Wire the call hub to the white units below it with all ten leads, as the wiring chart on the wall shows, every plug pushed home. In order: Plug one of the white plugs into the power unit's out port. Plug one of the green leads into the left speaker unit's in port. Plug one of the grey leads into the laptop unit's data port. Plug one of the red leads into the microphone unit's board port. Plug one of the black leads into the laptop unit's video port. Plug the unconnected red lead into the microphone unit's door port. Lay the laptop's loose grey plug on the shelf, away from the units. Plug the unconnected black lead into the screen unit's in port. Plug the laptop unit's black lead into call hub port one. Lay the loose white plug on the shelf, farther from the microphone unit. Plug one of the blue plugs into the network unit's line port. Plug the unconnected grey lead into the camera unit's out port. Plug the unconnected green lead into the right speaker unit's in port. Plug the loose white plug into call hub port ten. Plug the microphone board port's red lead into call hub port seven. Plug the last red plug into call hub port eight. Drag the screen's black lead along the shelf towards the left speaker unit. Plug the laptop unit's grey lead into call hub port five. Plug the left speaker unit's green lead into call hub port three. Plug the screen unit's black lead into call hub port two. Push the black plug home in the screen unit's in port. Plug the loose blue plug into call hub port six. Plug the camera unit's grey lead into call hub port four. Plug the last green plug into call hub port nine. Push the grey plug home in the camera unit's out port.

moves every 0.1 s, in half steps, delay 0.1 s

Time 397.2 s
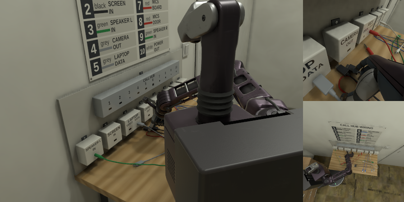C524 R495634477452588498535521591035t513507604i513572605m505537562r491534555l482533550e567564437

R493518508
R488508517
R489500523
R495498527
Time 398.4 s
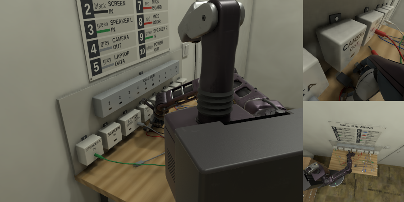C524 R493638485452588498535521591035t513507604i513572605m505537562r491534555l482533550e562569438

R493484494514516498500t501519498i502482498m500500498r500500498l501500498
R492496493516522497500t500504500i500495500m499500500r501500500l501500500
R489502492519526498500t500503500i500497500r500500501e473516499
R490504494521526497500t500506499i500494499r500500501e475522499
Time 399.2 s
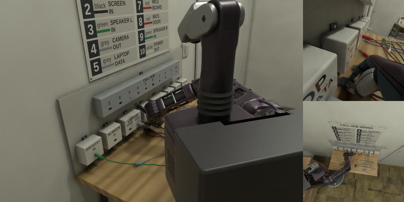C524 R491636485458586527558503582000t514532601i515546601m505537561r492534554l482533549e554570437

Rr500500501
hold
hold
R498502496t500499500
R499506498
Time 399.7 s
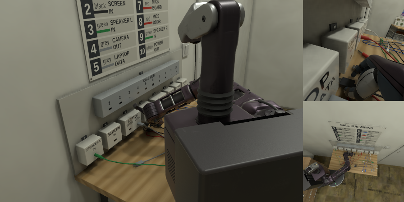C524 R490636485459586531561500579016t513520604i513559605m506537562r492534556l482533550e553571437

R499508498
R499510498
R499510498
R499510498500498500500
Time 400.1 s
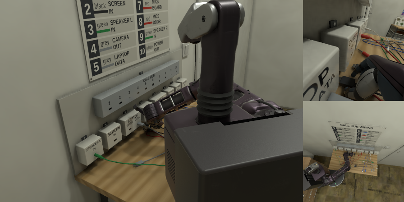C524 R491638485459586531561500579016t512519604i513559605m506537562r492534556l482533550e553572437

R499506498
hold
hold
hold
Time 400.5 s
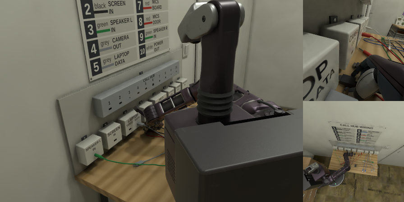C524 R490640485458586531560500580017t513519604i513559605m506537562r492534556l482533550e553573437

R499500498
R499502498
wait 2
Rt499504500i500497500
hold
Rt499504500
Rt499505500i500497500
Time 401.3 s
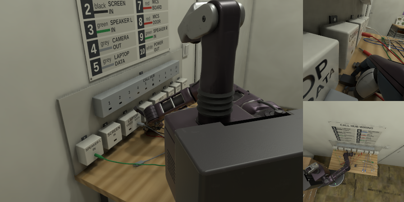C524 R490640485458586531560500580014t513521604i513557605m506537562r492534556l482533550e553573437

hold
Rt499505500i500497501
Rt499505500i500497501
Rt499504500i500499500
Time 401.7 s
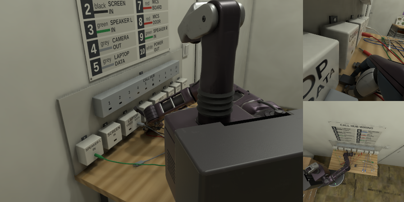C524 R490639485458585531560500580010t514523605i513555606m506537562r492534556l482533550e553573437

Rt501518494i503483494m500500499r500500499l500500499
Rt503534484i506469484m500500497r500500497l500500498
Rt505543474i508461474l501500498
Rt505541475i508461474m500500497r500500498l501501498
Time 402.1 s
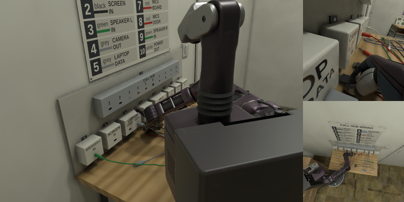C524 R490640485458586531560500580007t514526605i513553605m506537561r492534554l482533549e553573437

R499500498m500500497r500500498l501501498
R499498498r500500498l500500498
R499492498m500500497r500500498l500500498
R499488498t504536479i508461477r500500498l500500498
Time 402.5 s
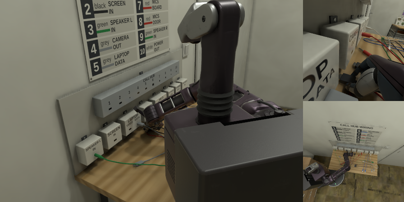C524 R490640485459586531560500580005t514528604i513555605m506537557r492534551l483533546e553573437

R509486491t503529486i506467484m500500498r500500498
R526490481t501522491i504474490m500500498r500500498l500500498
R545486470t501519493i504477492m500500498r500501498
R558474459499502498500m500501498l500501499
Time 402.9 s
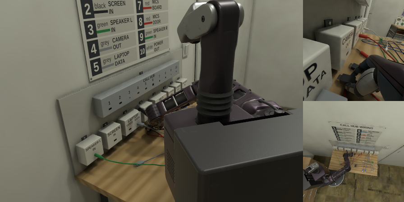C524 R494637483459586531560500580006t513527604i514555606m506537554r492534549l482533544e556571437

R551448463t502523491i501475490e542434495
R529420477t505528488i499472487r499501499e528416489
R515412489t506531485i501469483l500501499e517418485
R514432487t508535482i506465480e516432483
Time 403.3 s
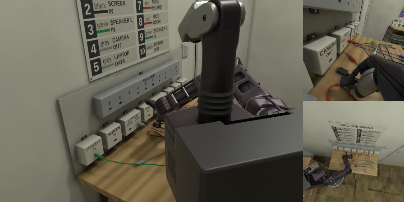C524 R503626477459586531561500579007t509527604i514553606m506538552r492535547l482534543e564560437

R515462486t507534483i506466481r500501499e511452486
R509482491t506526489i504474488
Rt506522492i503478491
hold
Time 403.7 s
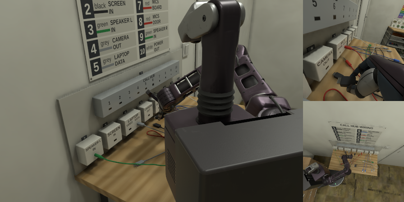C524 R505619475459586531561500579007t508527604i514553606m506538552r492536546l482535542e567550434

hold
hold
Rt511519493i493479490
hold
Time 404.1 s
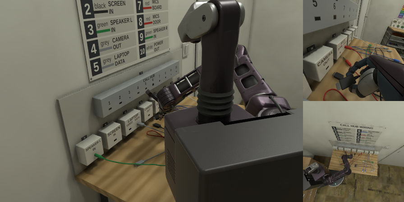C524 R505619475459586531561500579001t505530603i524550606m506538552r492536546l482535542e567550434

Rt515519493
Ri501479491
Rt509524491i503480492
Rt501525491i503481493
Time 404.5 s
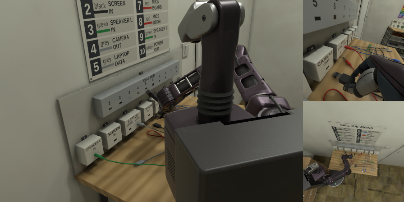C524 R505619475459586531561500579008t518525605i513552605m506538552r492536546l482535542e567550434

Rt497524491i502480492
hold
Rt497522491
hold
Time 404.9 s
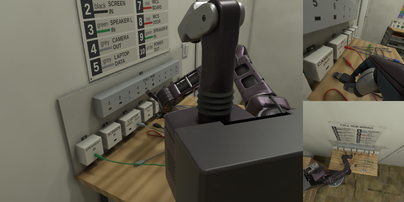C524 R505619475459586531561500579007t516526605i512554606m506538552r492536546l482535542e567550434

Rt498522492i504478491
hold
hold
hold
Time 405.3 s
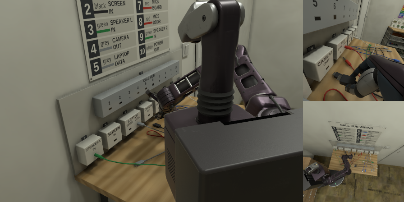C524 R505619475459586531561500579007t512526605i513553606m506538552r492536546l482535542e567550434

B498500500
B488501500
B473503499
R500496491 B461504499
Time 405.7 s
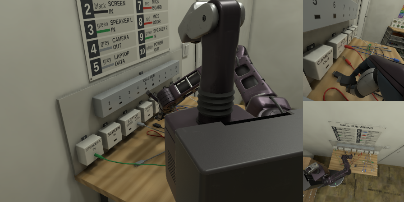C524 R505619474460586530561500579007t510526605i513553606m506538552r492536546l482535542e567550433

B460504499
B471503499
R499504507500500500500
hold
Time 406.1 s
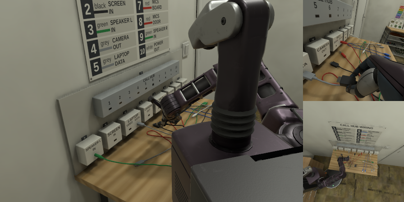C524 R508618457460586532561499579007t510526605i513553606m506538552r492536546l482535542e569550418

hold
R498502501
hold
hold
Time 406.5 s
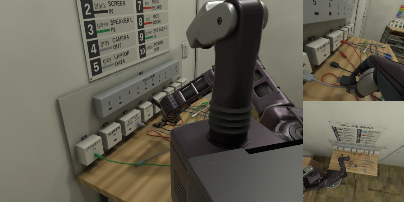C524 R508619460459586531561500579007t510526605i513553606m506538552r492536546l482535542e569550418

hold
hold
Rt503523491
hold
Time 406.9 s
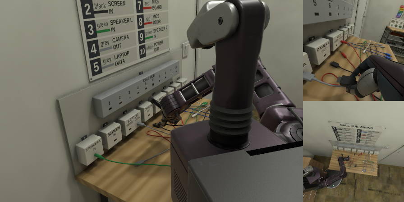C524 R508619459459586531561500579007t509526605i513553606m506538552r492536546l482535542e569550418

hold
hold
hold
R490502494495500503500
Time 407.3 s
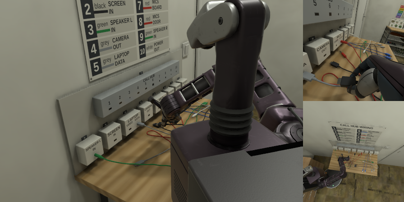C524 R508619459459586531561500579007t507526604i513553606m506538552r492536546l482535542e569550418

R466510485481496511500
R433516472464494526500e489518505
R412512464454492538500t507523492i504477491e487520506
R420502467461492534500t508527489i505473488e489518505
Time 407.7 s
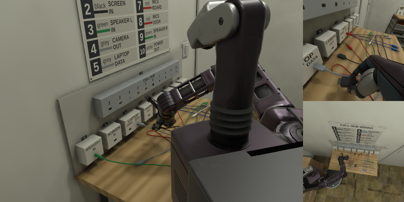C524 R501621456452585520559515580007t507526604i513553606m506538552r492536546l482535542e568552418

R453496480479494521500t508531486i506470485e495508503
R485496492493498508500t509535482i507466481e503504501
Rt508531486i506470485
Rt508523492i504477491
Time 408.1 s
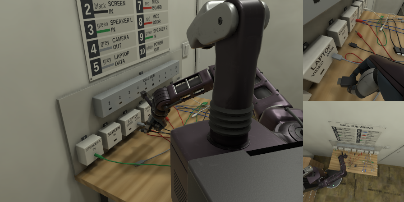C524 R490621452438578502551538577006t506527604i514553606m506538552r492536546l482535542e566554419

Rt508521492i503478491
hold
Rt506522492
hold
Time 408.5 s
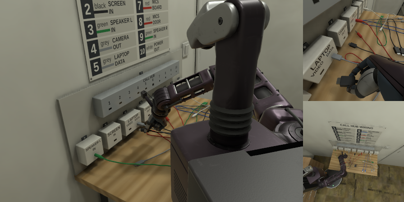C524 R490621452438578502551538577006t508527604i517553606m506538552r492536546l482535542e567554419

hold
hold
R505504491505500496500t509521493
R511508486508500489500
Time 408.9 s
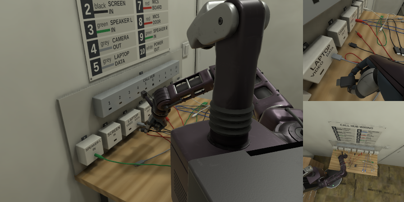C524 R490621452438578502551538577006t507527604i518553606m506538552r492536546l482535542e567554419

R516514482514502482500
R515520480518502478500
R515524480523502474500t509522492
R515526480525500473500
